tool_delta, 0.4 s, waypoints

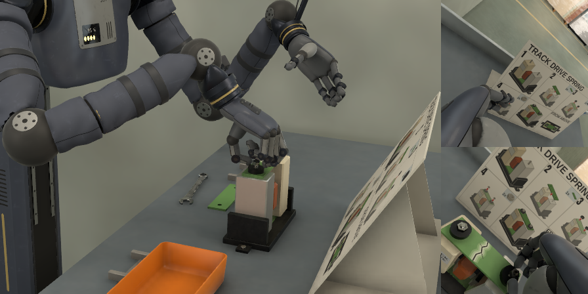R 78 443 1208, 0 100 0, 98 0 -19, 8, tips 18 31 106, 18 64 108, 6 43 74, -10 40 66, -21 39 60. L 200 321 1406, -22 33 -92, -90 -44 5, 96, tips 15 12 123, 21 -106 124, 4 -106 125, -13 -107 122, -28 -104 102. Base. Camera 585, 1 32 95, 100 -3 0

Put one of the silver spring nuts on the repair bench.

R500500500500500500492t500504501i501493499m500500500l500500500 L500499500 B500500500
